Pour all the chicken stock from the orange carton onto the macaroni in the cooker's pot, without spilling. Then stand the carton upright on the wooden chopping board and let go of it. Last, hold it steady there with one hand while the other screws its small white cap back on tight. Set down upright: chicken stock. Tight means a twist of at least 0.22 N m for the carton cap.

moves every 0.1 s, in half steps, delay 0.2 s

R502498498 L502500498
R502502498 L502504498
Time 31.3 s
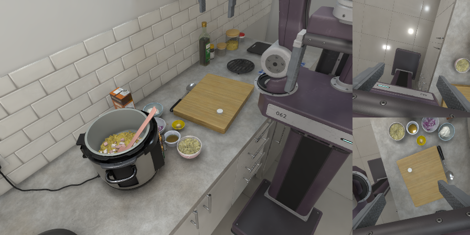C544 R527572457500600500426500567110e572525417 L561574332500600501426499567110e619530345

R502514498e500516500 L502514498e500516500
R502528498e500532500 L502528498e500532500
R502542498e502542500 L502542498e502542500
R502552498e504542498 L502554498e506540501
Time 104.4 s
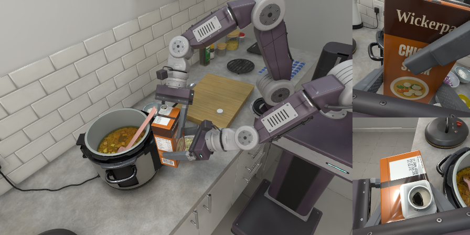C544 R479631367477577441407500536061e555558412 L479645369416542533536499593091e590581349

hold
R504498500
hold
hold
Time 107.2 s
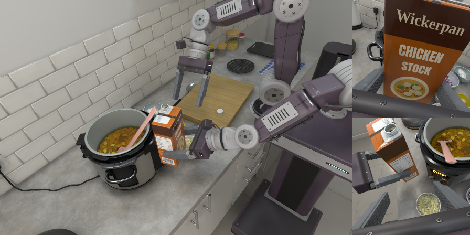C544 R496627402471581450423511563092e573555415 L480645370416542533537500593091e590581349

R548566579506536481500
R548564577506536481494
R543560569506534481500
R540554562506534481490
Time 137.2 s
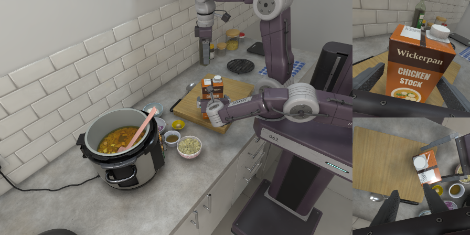C544 R519624469501600500487500401050e565556424 L523663451502542591600499498110e578611372

L503492439
L500496454
L502496469
L502498486
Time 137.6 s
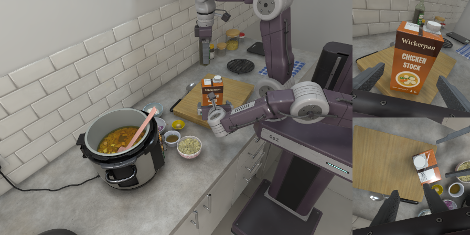C544 R519624469500600500487500401050e565556425 L523661437502542591600499498110e578605365

R502498498
hold
hold
hold
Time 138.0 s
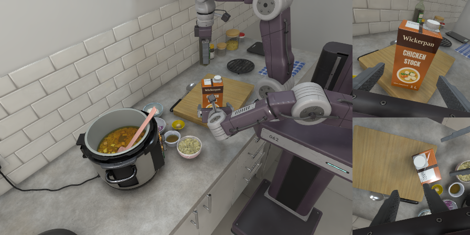C544 R519624469500600500487500401050e565556425 L523661435502543590600499498110e578605363

hold
hold
hold
hold
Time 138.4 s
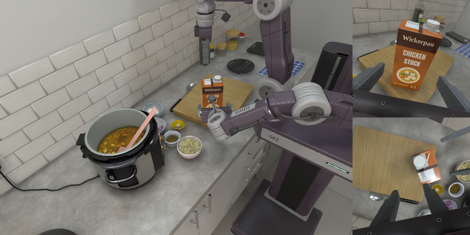C544 R519624469500600500487500401050e565556425 L523661435502543590600499498110e578605363

hold
hold
hold
hold
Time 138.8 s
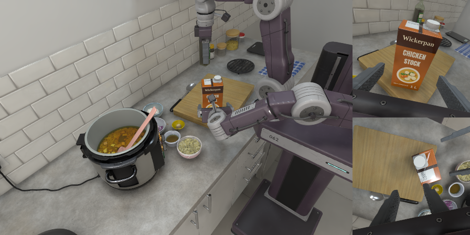C544 R519624469500600500487500401050e565556425 L523661435502543590600499498110e578605363

hold
hold
hold
hold
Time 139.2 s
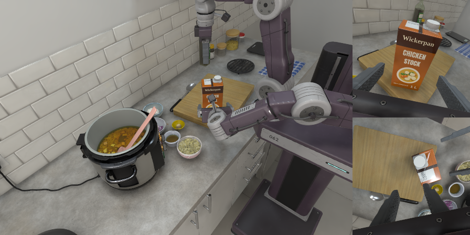C544 R519624469500600500487500401050e565556425 L523661435502543590600499498110e578605363

hold
hold
hold
hold
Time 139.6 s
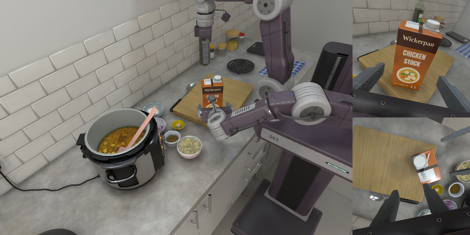C544 R519624469500600500487500401050e565556425 L523661435502543590600499498110e578605363

done
